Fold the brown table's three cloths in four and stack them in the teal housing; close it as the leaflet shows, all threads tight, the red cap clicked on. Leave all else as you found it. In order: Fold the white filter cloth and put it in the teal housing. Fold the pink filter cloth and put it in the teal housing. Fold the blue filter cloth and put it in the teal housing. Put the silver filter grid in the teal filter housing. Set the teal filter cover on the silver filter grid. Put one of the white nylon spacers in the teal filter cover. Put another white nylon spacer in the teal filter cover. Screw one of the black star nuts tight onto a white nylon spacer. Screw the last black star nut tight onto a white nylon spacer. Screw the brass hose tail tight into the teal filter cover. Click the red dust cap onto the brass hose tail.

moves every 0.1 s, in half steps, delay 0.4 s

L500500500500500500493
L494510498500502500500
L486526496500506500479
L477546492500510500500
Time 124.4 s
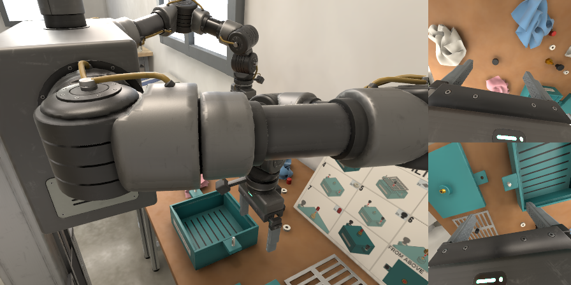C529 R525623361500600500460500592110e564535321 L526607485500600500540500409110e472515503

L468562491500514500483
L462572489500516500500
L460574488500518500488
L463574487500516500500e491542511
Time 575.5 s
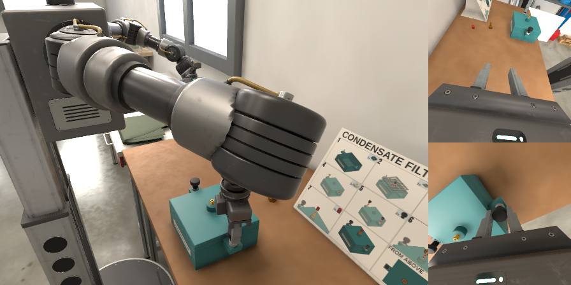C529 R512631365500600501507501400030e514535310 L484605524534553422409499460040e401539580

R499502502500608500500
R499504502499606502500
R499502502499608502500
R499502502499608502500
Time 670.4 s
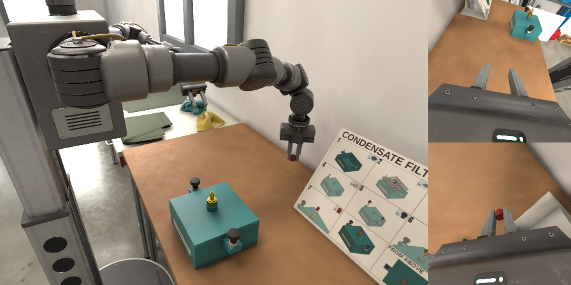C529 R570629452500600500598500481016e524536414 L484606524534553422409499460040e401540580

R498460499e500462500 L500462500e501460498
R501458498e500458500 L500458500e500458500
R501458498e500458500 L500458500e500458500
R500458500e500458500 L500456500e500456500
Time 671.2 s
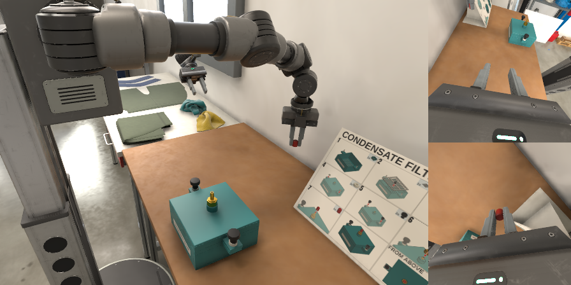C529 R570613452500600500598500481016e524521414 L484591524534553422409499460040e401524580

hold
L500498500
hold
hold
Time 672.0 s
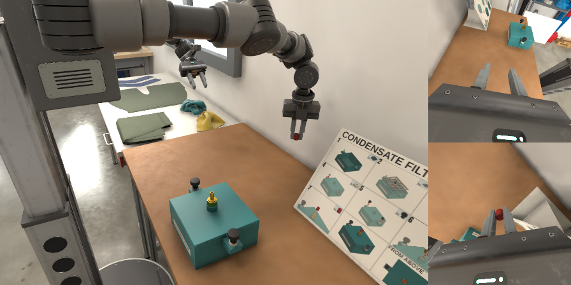C529 R570609452500600500598500481016e523517415 L485586524534553422409499460040e401520580

R433500441
R430502442
R429504444500500500500
R431504445
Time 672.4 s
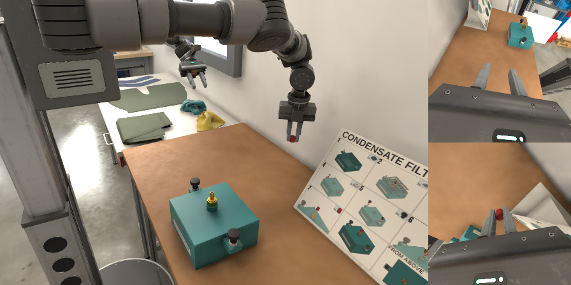C529 R564610448500600500598500481016e528513404 L484586524534553422409499460040e401520580

R432506443
R433504441
R432504440
R432504440
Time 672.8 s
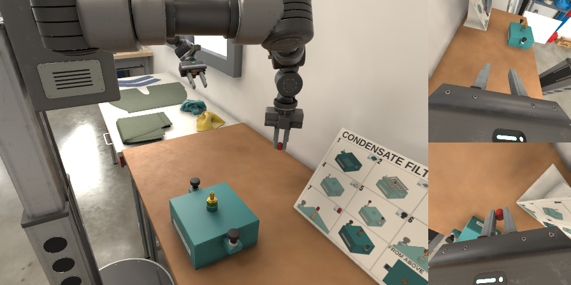C529 R551610436501600500598499481016e534510386 L484586524534553422408499460040e401520580

R432506443
R432506443
R432506443e498502456
R432506443e497504462
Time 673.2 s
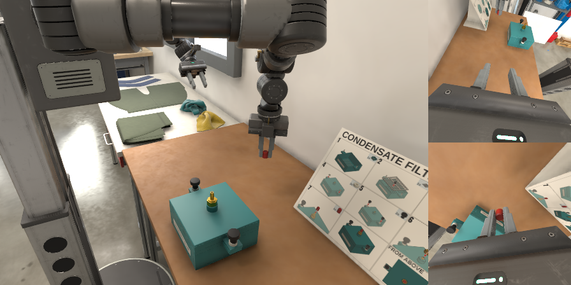C529 R538611425501600500598499481016e535510372 L484586524534553422408499460040e401520580

R432506443e496504466
R432506443e495512463
R432506443e494516465
R432506443e494516470
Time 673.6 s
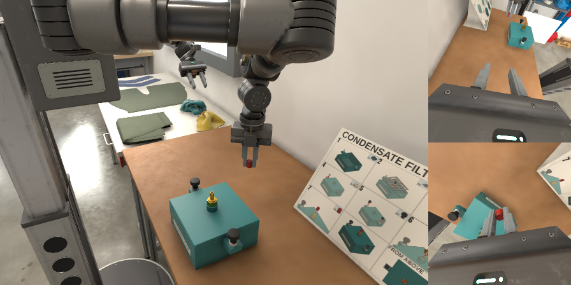C529 R524612413501600500598499481016e535511362 L484586524534553422408499460040e401520580

R439506448
R444508454
R460514466
R474518478
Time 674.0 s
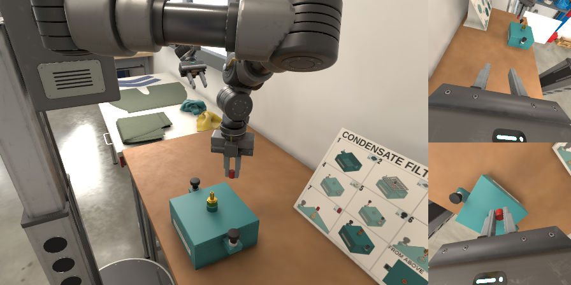C529 R511613402501600500598499481016e534513355 L484586524534553422408499460040e401520580

R488514490
R497506498
hold
hold
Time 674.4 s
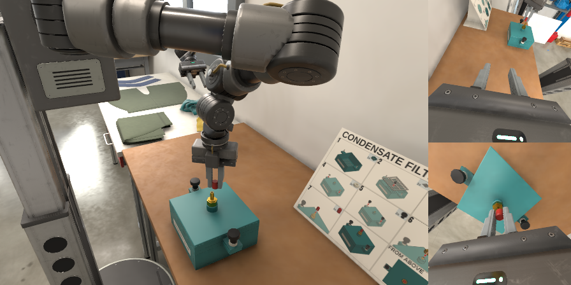C529 R500615393501600500598500481016e533517350 L484586524534553422409499460040e401520580

hold
R500500500
R500502500
R499504502
R499506502
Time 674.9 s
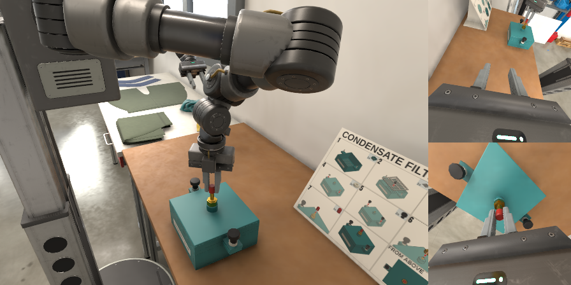C529 R498617391500600500598500481016e533519350 L484586524534553422409499460040e401520580

R500506500
R500506500
R500506500
R500508500
R500506500
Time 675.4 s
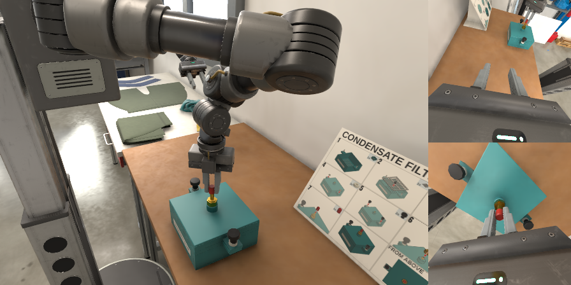C529 R498618392500600500598500481016e533519350 L484586524534553422409499460040e401520580

R500506500
R500506500
R500508500
R500506500
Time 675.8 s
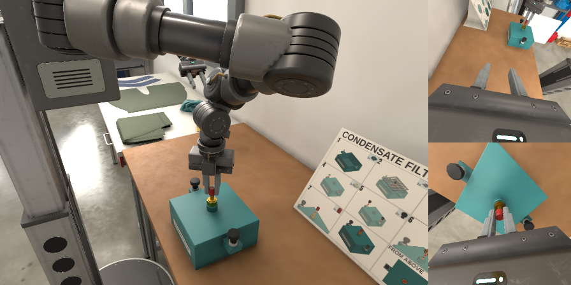C529 R498620392500600500598500481016e533521350 L484586524534553422409499460040e401520580

R498506499
R500506500
R501508498
R501506498
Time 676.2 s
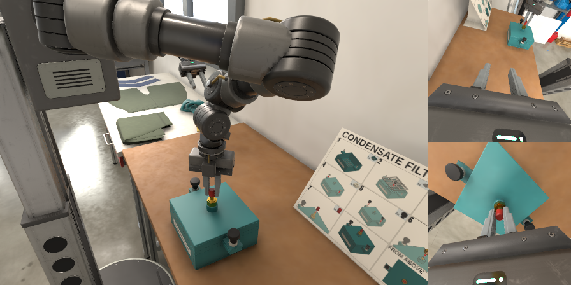C529 R498621392500600500598500481016e533522350 L484586524534553422409499460040e401520580

R500500500
hold
hold
hold
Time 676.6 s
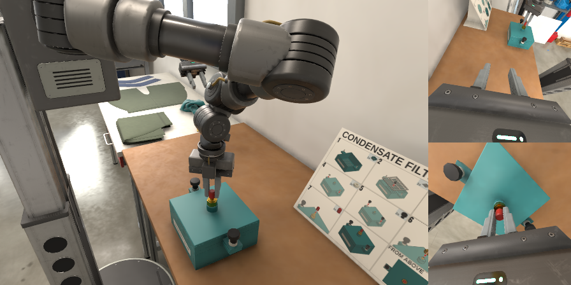C529 R498622392500600500598500481016e532523350 L484586524534553422409499460040e401520580

hold
hold
hold
hold
R499502497
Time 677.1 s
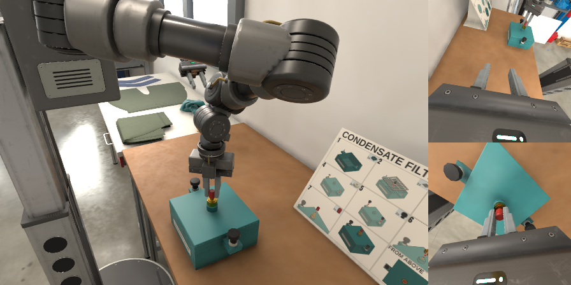C529 R498622392500600500598500481016e532523350 L484586524534553422408499460040e401520580

R499504497
R498506499
hold
R500508500499500502500
R500510500
R499510497
R499510497
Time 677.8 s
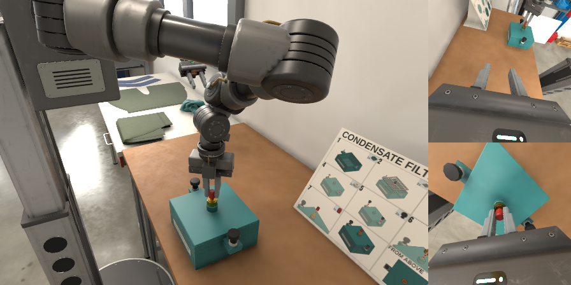C529 R498622392501600500598499481016e532523350 L484586524534553422409499460040e401520580

R499512497
R499514497
R499516497
hold
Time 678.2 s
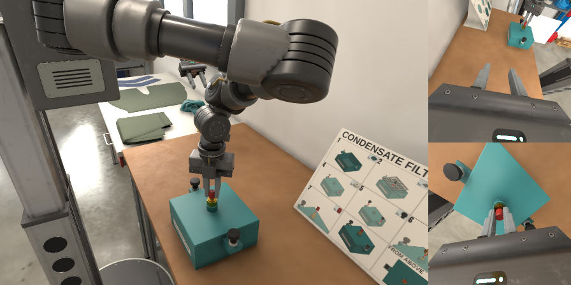C529 R498622392500600500598500481016e532523350 L484586524534553422409499460040e401520580

R499518497
R499520497
R503502499
R501502498
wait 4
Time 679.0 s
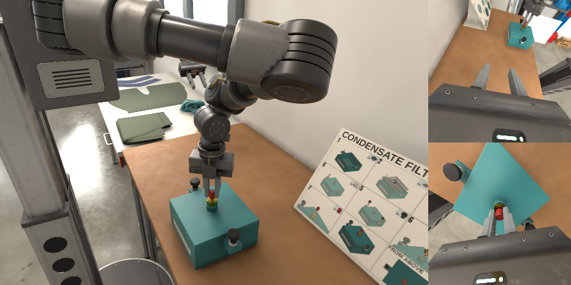C529 R498622392500600500598500481016e532523350 L484586524534553422409499460040e401520580

R499500497
hold
R499498497
hold
hold
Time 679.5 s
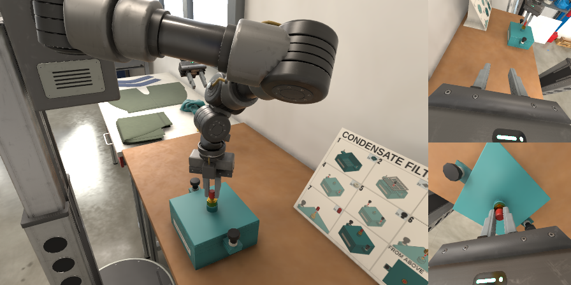C529 R498622392500600500598500481016e532523350 L484586524534553422409499460040e401520580

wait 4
R500500500
hold
hold
hold
R498500499500500500533
hold
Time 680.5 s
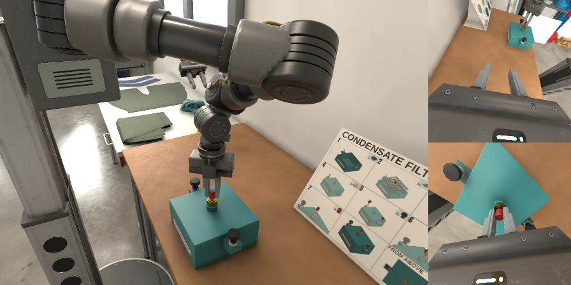C529 R498622392500600500598500481016e532523350 L484586524534553422409499460040e401520580

hold
hold
R500500500
hold
hold
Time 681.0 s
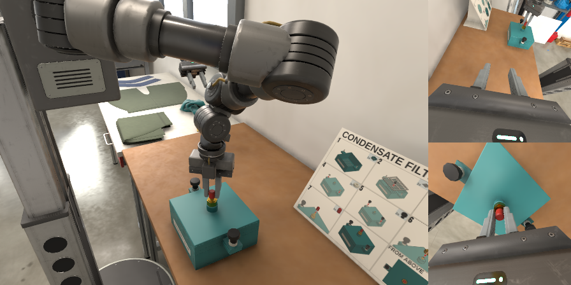C529 R498622392500600500598500481026e532523350 L485586524534553422408499460040e401520580

hold
R501480498500500500505
R502460497500502500515
R512444489501506498500
R523442477500510500523
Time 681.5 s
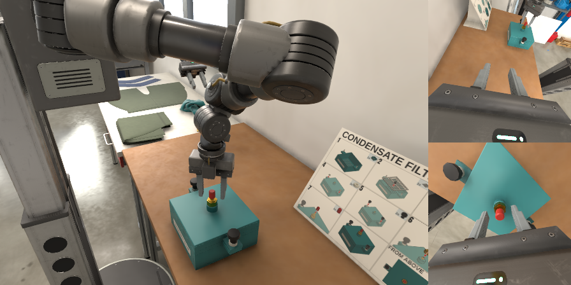C529 R498622392500600500598500481049e532523350 L484586524534553422408499460040e401520580

R538452460500516500500
R553466449500520500532
R560476442500522500500
R561478440500522500527e465470412
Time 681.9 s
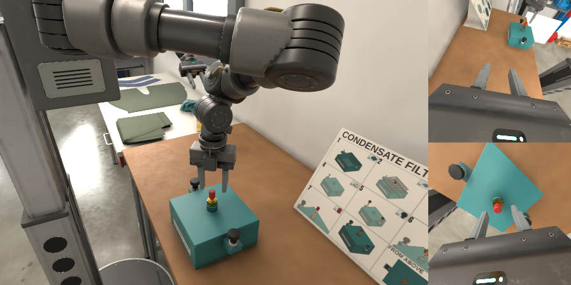C529 R500614390500600500598500478049e533518348 L484586524534553422409499460040e401520580

R559480440500522500500e461472421
R559480440500522500504
R557484439500522500500
R556488437498520499504
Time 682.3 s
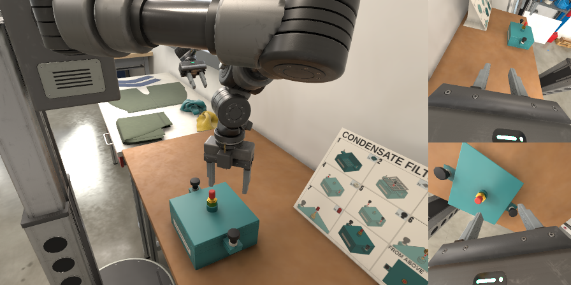C529 R510607380500600500594500465084e528510332 L484586524534553422409499460040e401520580

R554492433498518499500
R555490431500518500504
R554490433500518500500
R553490434498518499504
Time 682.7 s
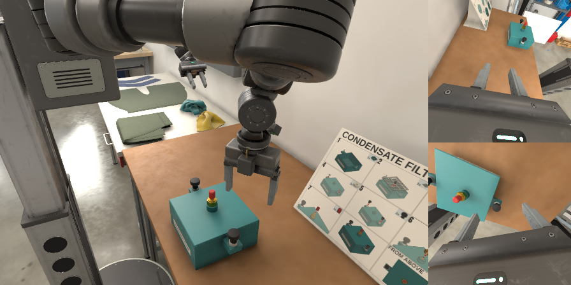C529 R522603368500600501587500451097e519505316 L484586524534553422409499460040e401520580

R552492436498518499500
R555492435500518500503
R550492439500518500500
R544492445498516499500e489492491
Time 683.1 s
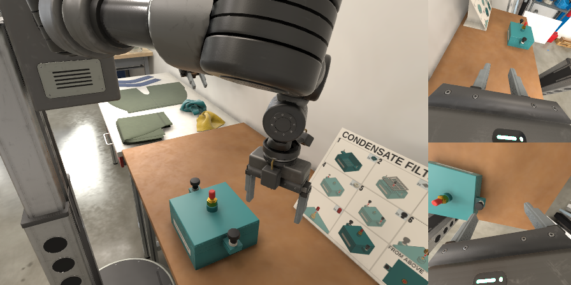C529 R533602355500600500581500441105e511505306 L484586524534553422409499460040e401520580

R534494455498512499500
R525494469498508499500
R514496483
R506498494500502500500
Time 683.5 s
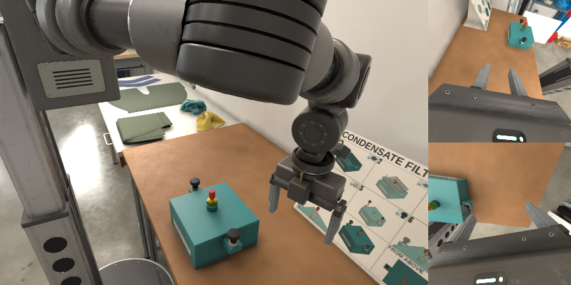C529 R543600342500600500573501431108e507506301 L484586524534553422409499460040e401520580

hold
hold
hold
hold
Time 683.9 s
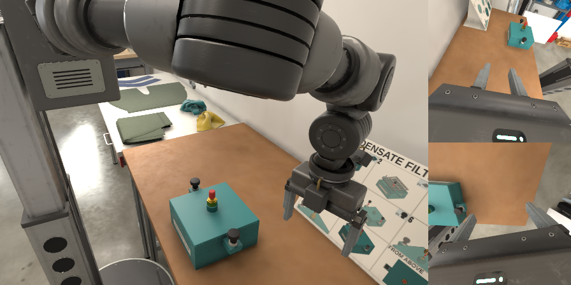C529 R547599337500600500569500428108e506505300 L484586524534553422409499460040e401520580

hold
hold
hold
hold
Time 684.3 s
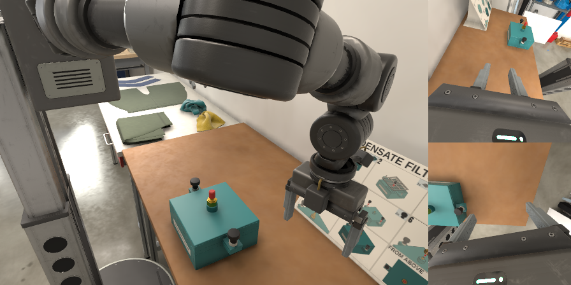C529 R548599337500600500569500428108e506505300 L484586524534553422409499460040e401520580

hold
hold
hold
hold
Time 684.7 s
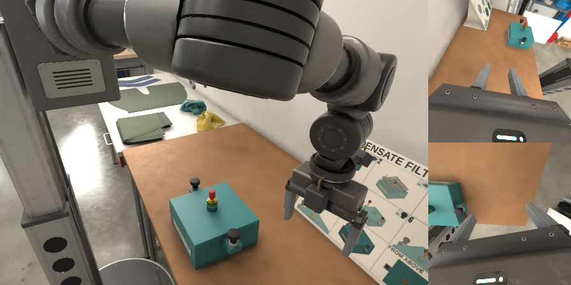C529 R547599337500600500569500428108e506505300 L484586524534553422409499460040e401520580

done
